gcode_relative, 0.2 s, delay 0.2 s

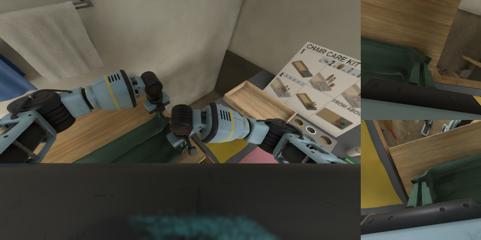R 364 -10 833, 3 -3 -100, -59 80 -4, 7. L 525 105 832, 2 -3 -100, 60 -80 4, 8. Base. Head 0 57. Camera 157 0 1351, 54 0 -84, 0 -100 0

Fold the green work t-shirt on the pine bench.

T1 G91 G1 X-8.9 Y12.0 Z13.9 A-1.4 B-0.8 C-0.1 S4.7
T2 G91 G1 X-9.4 Y12.5 Z14.3 A-1.4 B-0.6 C-0.1 S5.3
